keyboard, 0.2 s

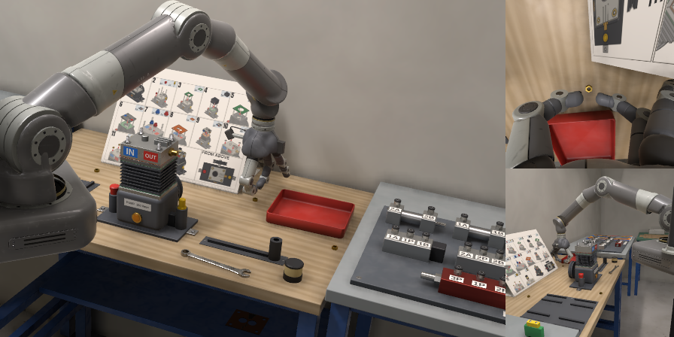R 81 784 1718, 0 100 0, 45 0 89, 20, tips 0 -23 158, 30 123 158, 0 20 160, -30 125 157. Base. Camera 1596, 4 39 92, 100 -9 0

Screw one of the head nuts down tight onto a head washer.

> f17 x1
